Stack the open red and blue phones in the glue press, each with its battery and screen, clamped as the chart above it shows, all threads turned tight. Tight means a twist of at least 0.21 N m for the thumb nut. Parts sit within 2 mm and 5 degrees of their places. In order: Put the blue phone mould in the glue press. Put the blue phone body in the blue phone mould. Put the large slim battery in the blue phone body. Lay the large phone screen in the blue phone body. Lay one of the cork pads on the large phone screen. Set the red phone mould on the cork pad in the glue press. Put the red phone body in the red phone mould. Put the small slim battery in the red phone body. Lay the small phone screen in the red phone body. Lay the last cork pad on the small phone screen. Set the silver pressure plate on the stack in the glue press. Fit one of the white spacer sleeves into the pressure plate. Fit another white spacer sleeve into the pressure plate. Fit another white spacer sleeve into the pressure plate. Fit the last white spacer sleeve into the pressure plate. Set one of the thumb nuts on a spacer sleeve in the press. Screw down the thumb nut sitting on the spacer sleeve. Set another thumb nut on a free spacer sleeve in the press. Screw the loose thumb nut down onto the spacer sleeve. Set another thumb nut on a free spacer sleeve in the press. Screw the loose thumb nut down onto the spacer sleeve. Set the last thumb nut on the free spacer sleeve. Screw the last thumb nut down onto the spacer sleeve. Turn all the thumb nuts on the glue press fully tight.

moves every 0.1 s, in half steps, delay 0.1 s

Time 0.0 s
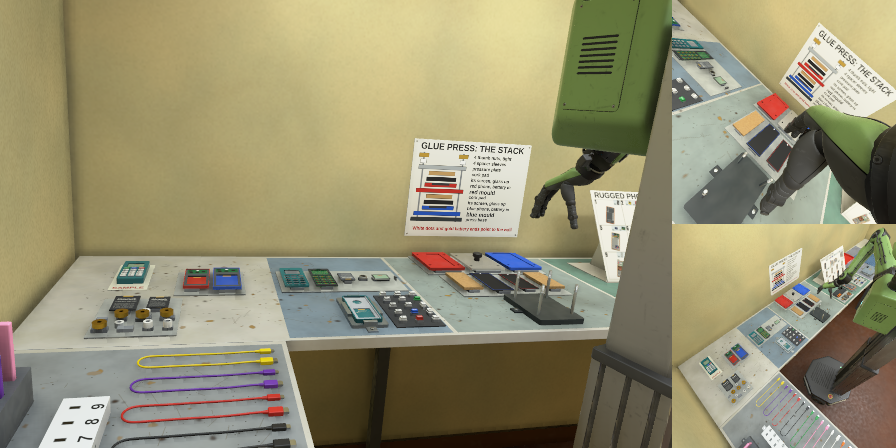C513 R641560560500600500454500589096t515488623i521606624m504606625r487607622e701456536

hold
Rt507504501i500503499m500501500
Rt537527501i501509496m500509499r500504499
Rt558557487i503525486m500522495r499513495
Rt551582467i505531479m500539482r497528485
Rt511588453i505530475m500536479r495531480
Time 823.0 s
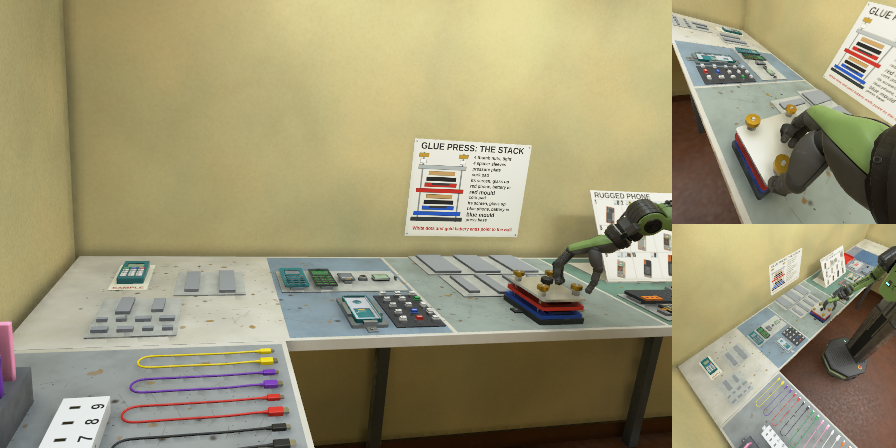C513 R653597546487598488425498566056t515511624i521582625m504582625r488583621e752540530

R496502495518474486500
R494502492518472487500
R491504491518470487500
R493506490520468487500m501503500
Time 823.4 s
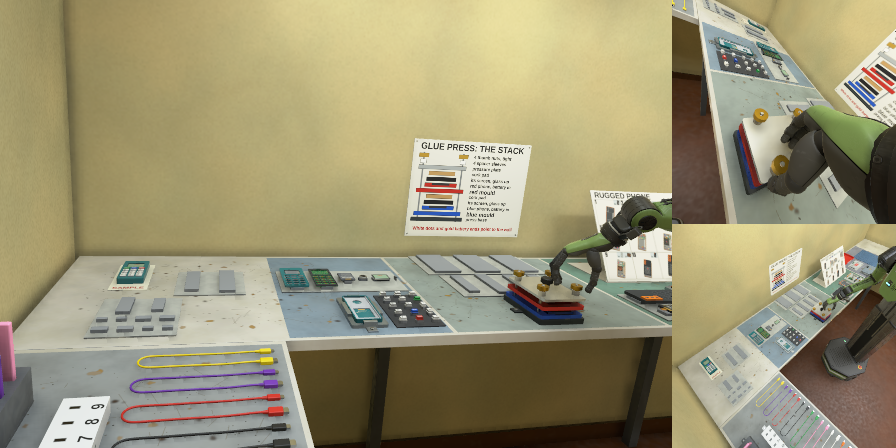C513 R653597546498600501414498550055t515511624i521582625m503579625r488583621e748543527

R495506489517470490500
R497504493511482495500m501507501
Rm501506501
Rm501506501
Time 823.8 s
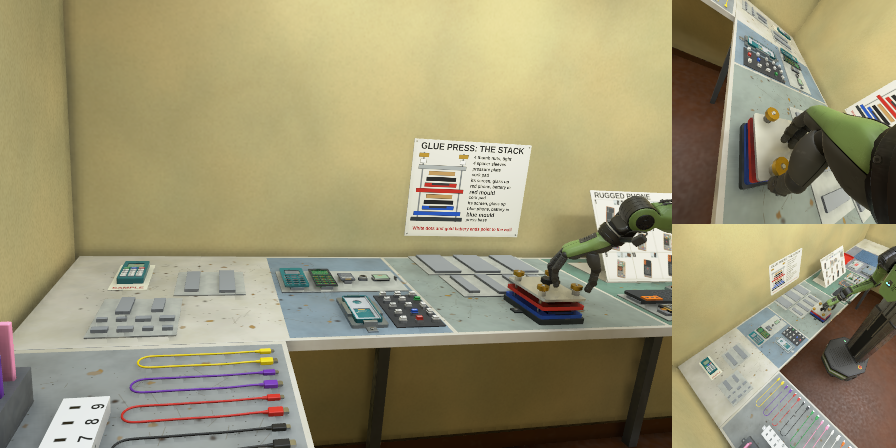C513 R652598545502599511406498535055t515511624i521582625m504580625r488582621e747544525

Rm500507501
Rr500502500
hold
Rm500507501
hold
Rt500506500i500495500m499498500r500496500
Rm499496500r500495500
Ri500495500m499495500
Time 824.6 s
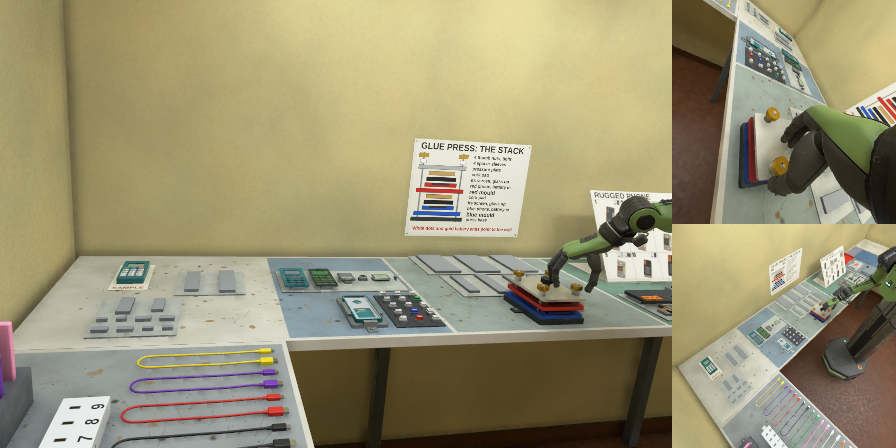C513 R652598545502599511406498535052t515514624i521580625m504580625r488581621e747544525

Rt500499500i500495500m500495500r500495500
R501502497m500495500r500495500
Ri500496500m500495500r500495500
Ri500496500m500495500r500495500
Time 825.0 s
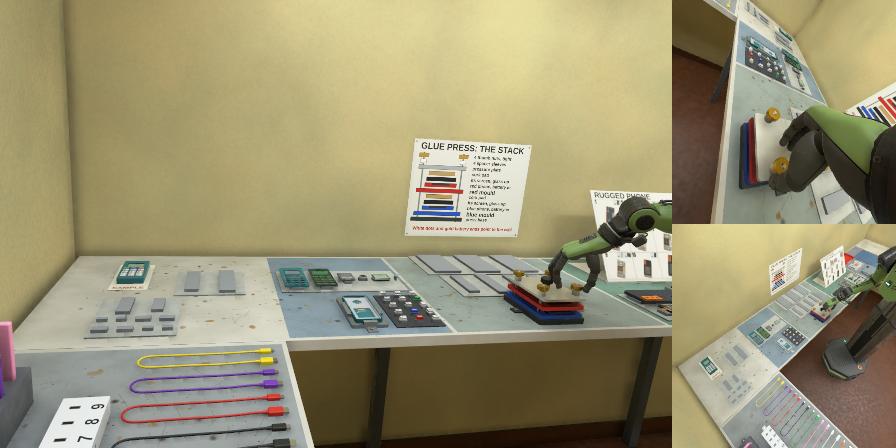C513 R652598545502599511406499535045t515514624i521574625m504574625r488575621e747544524

Ri500496500m500495500r500495500
R500500500500500500500i500496500m500495500r500495500
Ri500496500m500495500r500496500
Ri500496500m500495500r500496500
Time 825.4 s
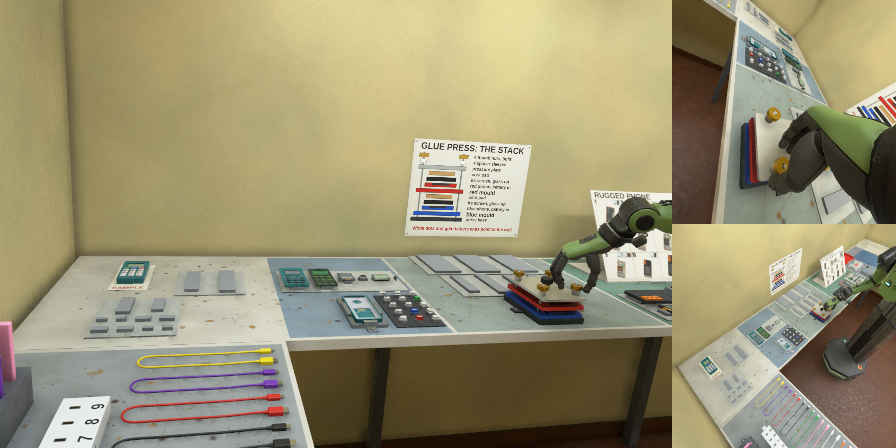C513 R652598545503599511406499535040t515514624i521569625m504568625r488569621e747544524

Ri500496500m500495500r500496500
Ri500496500m500495500r500496500
Ri500496500m500495500r500496500
Ri500496500m500495500r500496500
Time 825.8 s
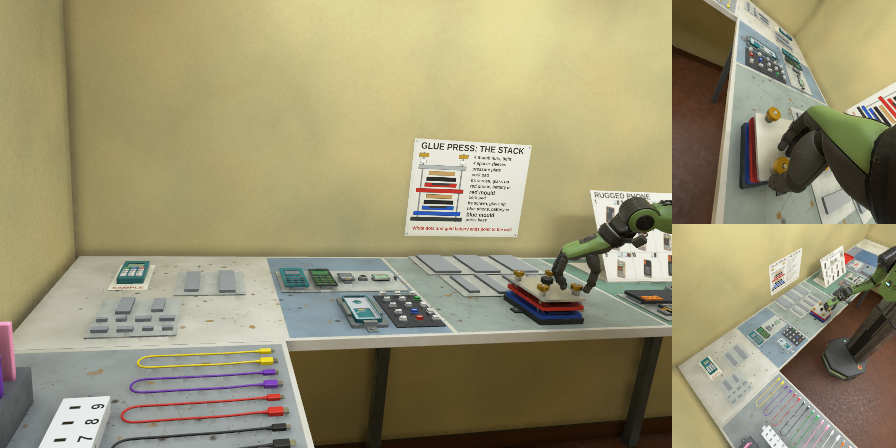C513 R652598545503599511406499535034t515514624i521564625m504562625r488564621e747544524

Ri500496500m500495500r500496500
Ri500496500m500495500r500496500
Ri500496500m500495500r500495500
Ri500495500m500495500r500495500
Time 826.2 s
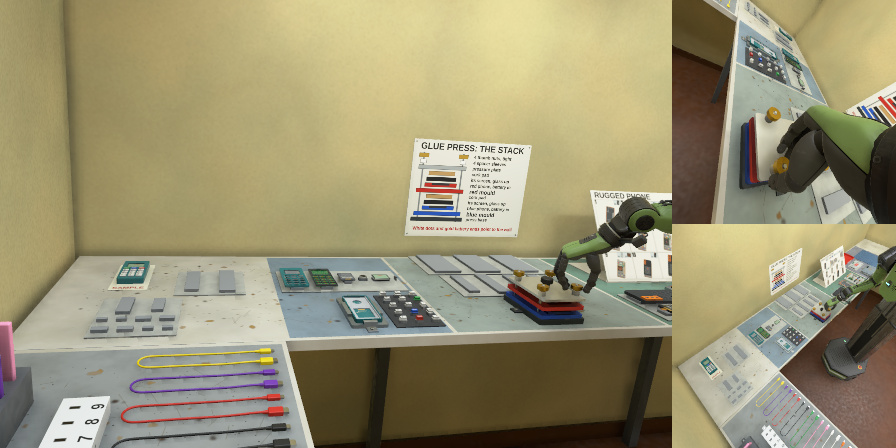C513 R652598545503599511406499535029t515514624i521560625m504556625r488559621e747544524

Ri500495500m500496500r500495500
Ri500495500m500500499r500495500
Ri500495500r500496500
Rt500508500i500499500m500497499r500494500
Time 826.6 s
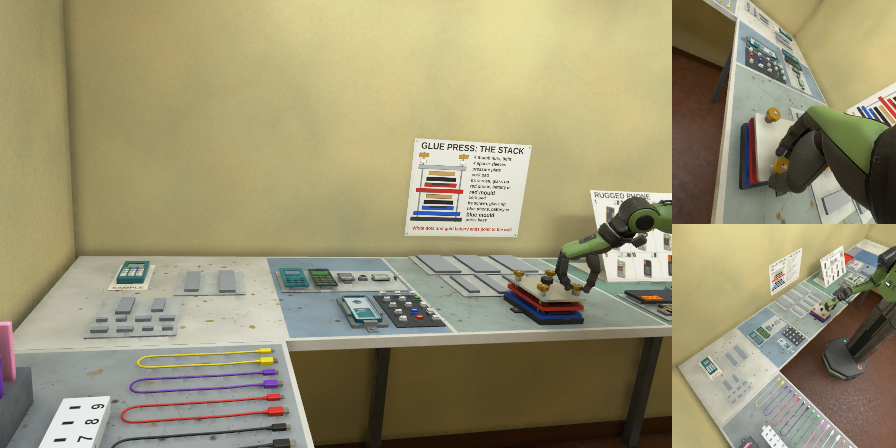C513 R652598545502599511406498535025t515514624i521554625m504554626r488553622e747544524

Rt501519498i500494497m500494498r500496500
Rt503532492i499488493m501490496
Rt504543484i499481489m501486492
Rt504541485i499483491m502485492
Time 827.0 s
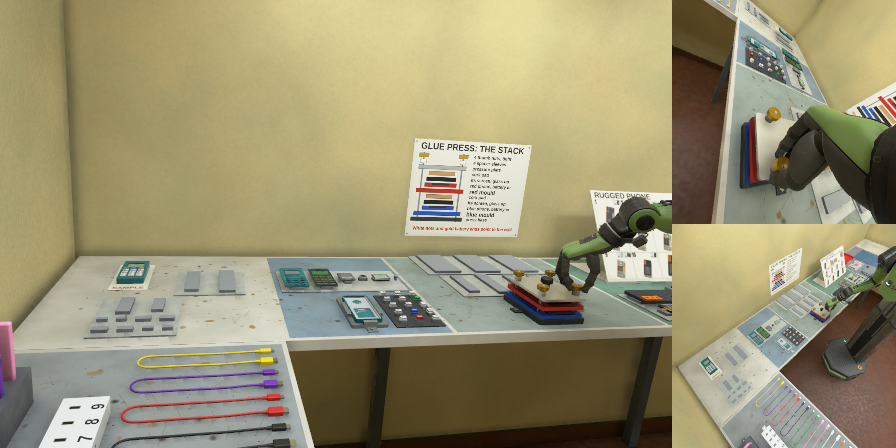C513 R653598545503599511406499535018t515520624i521550624m504554626r488548622e747544524

R494498501t503541485i499481491m503482492r500499500
R493498503m505483492
R491500504t501541484i500480490
R491500504
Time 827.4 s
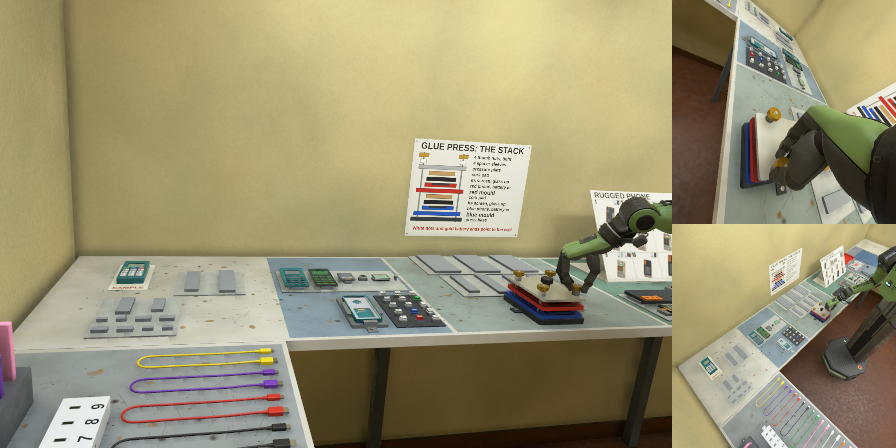C513 R652598545503599511406499535016t517520624i520549624m502552626r488547622e747545524

Ri499483491
hold
hold
R495500502496506502500t499530492i499489495m503489494
R497500503491514504500t500507499i500497499m501497499
